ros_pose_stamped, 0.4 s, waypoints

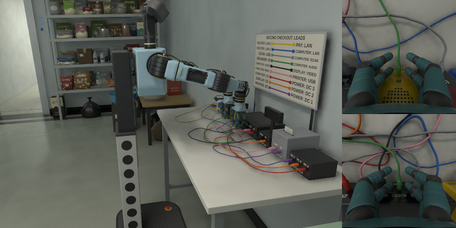R 536 -64 46, -5 0 -100, 0 100 0, 26, tips 19 -22 131, 19 20 131, -19 21 131, -19 -21 131. L 537 108 46, -5 -1 -100, -1 100 -1, 26, tips 18 22 131, 19 -20 131, -19 -21 131, -19 21 131. Base. Camera -106 -1443 560, 17 94 -29, 98 -19 -3
right_pose: {position: {x: 0.5355, y: -0.0639, z: 0.0460}, orientation: {x: 0.001, y: -1.000, z: -0.002, w: 0.023}}
right_gripper: {position: 0.0260}
right_thumb: {thumb_x: 0.0188, thumb_y: -0.0222, thumb_z: 0.1309}
right_index: {index_x: 0.0186, index_y: 0.0201, index_z: 0.1306}
right_middle: {middle_x: -0.0186, middle_y: 0.0206, middle_z: 0.1306}
right_ring: {ring_x: -0.0186, ring_y: -0.0207, ring_z: 0.1307}
left_pose: {position: {x: 0.5368, y: 0.1085, z: 0.0463}, orientation: {x: 0.003, y: -1.000, z: 0.003, w: 0.023}}
left_gripper: {position: 0.0259}
left_thumb: {thumb_x: 0.0184, thumb_y: 0.0222, thumb_z: 0.1310}
left_index: {index_x: 0.0186, index_y: -0.0200, index_z: 0.1308}
left_middle: {middle_x: -0.0186, middle_y: -0.0206, middle_z: 0.1309}
left_ring: {ring_x: -0.0186, ring_y: 0.0207, ring_z: 0.1309}
base: {forward: 0.0000, left: 0.0000, turn_left: 0.000}

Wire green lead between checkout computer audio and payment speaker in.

right_pose: {position: {x: 0.5173, y: -0.0640, z: 0.0944}, orientation: {x: 0.001, y: -1.000, z: -0.002, w: 0.023}}
right_gripper: {position: 0.0301}
right_thumb: {thumb_x: 0.0188, thumb_y: -0.0231, thumb_z: 0.1313}
right_index: {index_x: 0.0186, index_y: 0.0236, index_z: 0.1311}
right_middle: {middle_x: -0.0186, middle_y: 0.0239, middle_z: 0.1310}
right_ring: {ring_x: -0.0186, ring_y: -0.0244, ring_z: 0.1316}
left_pose: {position: {x: 0.5201, y: 0.1082, z: 0.0917}, orientation: {x: 0.003, y: -1.000, z: -0.001, w: 0.021}}
left_gripper: {position: 0.0306}
left_thumb: {thumb_x: 0.0184, thumb_y: 0.0235, thumb_z: 0.1308}
left_index: {index_x: 0.0186, index_y: -0.0235, index_z: 0.1307}
left_middle: {middle_x: -0.0186, middle_y: -0.0238, middle_z: 0.1308}
left_ring: {ring_x: -0.0186, ring_y: 0.0235, ring_z: 0.1308}
